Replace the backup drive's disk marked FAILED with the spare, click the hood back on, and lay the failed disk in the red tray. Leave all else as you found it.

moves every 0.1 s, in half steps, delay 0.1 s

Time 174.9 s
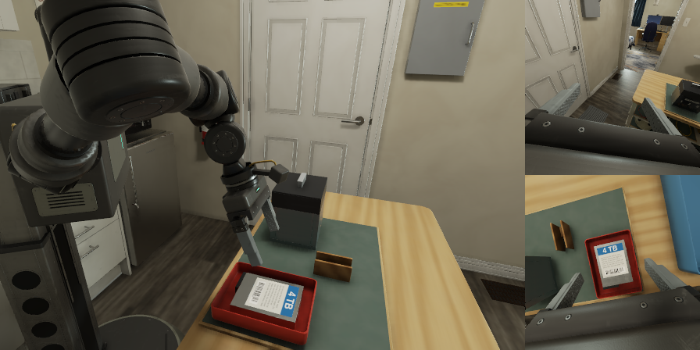C522 R503584363536593488470499404109e466500316 L424523563595529515510516402110e306532569

hold
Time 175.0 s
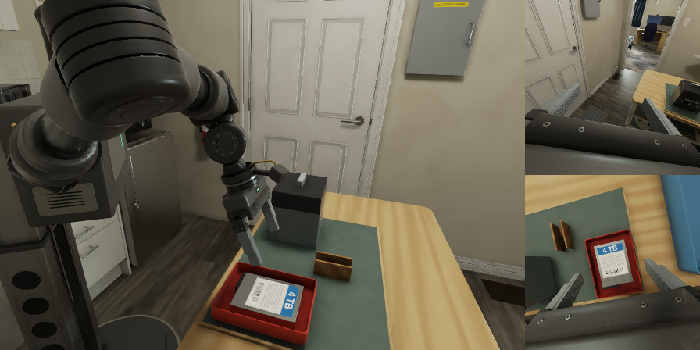C522 R503584363536593488470499404109e466500316 L424523563595529515510516402110e306532569

done
